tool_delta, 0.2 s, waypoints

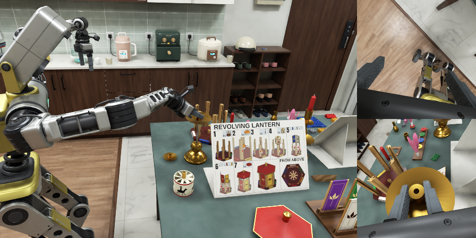R 109 505 999, 73 57 37, 46 0 -89, 25. L -475 373 1279, 0 100 0, 64 0 -77, 110. Base. Camera 746, 1 47 88, 100 -3 0

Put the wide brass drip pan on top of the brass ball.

R500500500500500500490 L500500500
